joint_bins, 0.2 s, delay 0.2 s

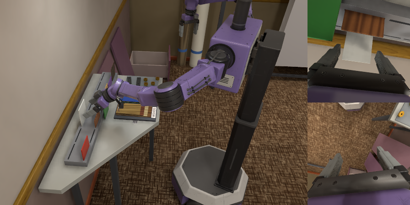R joints 156 73 34 129 75 105 -128, 382 -291 257, 0 0 -100, 62 79 0, 94. L joints 93 78 63 105 -139 -53 98, 589 472 115, 71 30 -63, -39 92 0, 94. Torso joints 776. Base. Camera -114 1199 935, 34 -70 -63, -89 -45 2

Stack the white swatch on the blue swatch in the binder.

128 128 128 128 128 128 128 255 126 123 127 121 126 133 129 255 128 128 128 128
